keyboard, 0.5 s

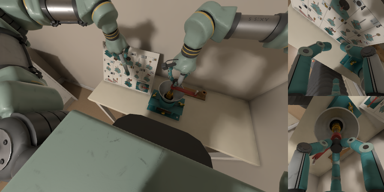R 156 359 309, -2 100 1, 17 0 99, 21, tips 0 -18 146, 16 9 146, -17 10 146. L -116 339 455, 6 95 31, 65 -28 70, 78, tips 0 19 146, 17 -10 147, -90 -52 134. Base. Camera 638, 0 85 53, 100 0 0

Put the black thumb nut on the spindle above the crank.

R> f11 x15
